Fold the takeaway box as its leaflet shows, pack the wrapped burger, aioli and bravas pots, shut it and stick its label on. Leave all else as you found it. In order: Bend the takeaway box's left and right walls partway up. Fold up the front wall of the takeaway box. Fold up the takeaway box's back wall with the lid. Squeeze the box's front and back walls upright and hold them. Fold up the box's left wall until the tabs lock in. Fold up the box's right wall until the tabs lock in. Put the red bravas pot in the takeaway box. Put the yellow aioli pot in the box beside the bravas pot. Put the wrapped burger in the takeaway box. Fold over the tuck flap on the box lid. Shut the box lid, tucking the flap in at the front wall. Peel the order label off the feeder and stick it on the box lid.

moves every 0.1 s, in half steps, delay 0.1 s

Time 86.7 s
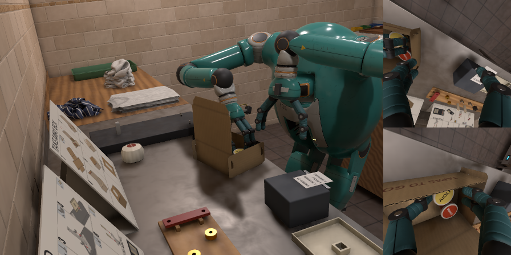C521 R529623514518589459557456430056t500463645i512536647m488536647e488580605 L554598484488598487573500432116t500567645i512434646m488434646e621553448

R484424523519502512500
R484426523519502514500
R488440519515502511500
R493462513509502507500
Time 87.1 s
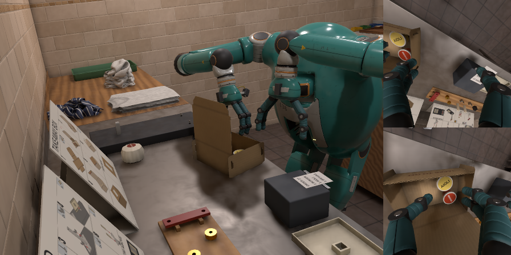C521 R526609518511594469559469426056t500463645i512536647m488536647e487567602 L554598483488598487573500432116t500567645i512434646m488434646e621552448

R495484506
hold
R500500500502500500500
hold
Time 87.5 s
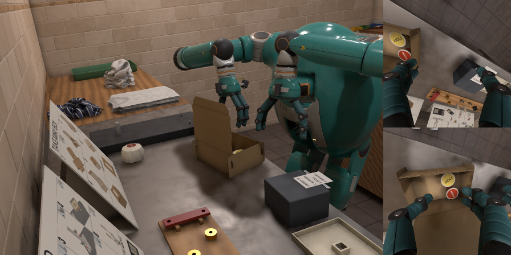C521 R524604520507596473559474424056t500463645i512536647m488536647e487563601 L554598484488598487573500432116t500567645i512434646m488434646e621553448

hold
R486500517500500502500t500492500i500508500m500508500e496492522 L493496491512486499500t500491500i500509500m500509500
R468500537502500504500t500483500i500517500m500517500e490490543 L484492480524470498500t500488500i500513500m500512500
R450500557503502506500t500477500i500523500m500523500e488490565 L478490476530462499500t500489500i500512500m500512500
